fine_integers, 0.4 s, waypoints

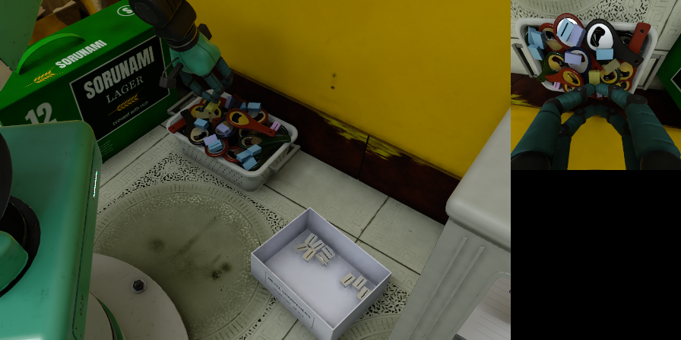R 323 505 170, 33 17 -93, -74 65 -14, 0, tips 18 -8 147, 18 8 147, -18 5 146, -18 -5 146. Camera 297 -282 801, 9 66 -75, 99 -13 0
32257,50517,16951,-11693,25050,231,0,1842,-775,14688,1842,759,14710,-1842,548,14559,-1842,-549,14559

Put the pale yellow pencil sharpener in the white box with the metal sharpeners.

38100,37058,17335,-13088,26328,146,0,1842,179,14228,1842,-833,13916,-1842,-715,13909,-1842,713,13910
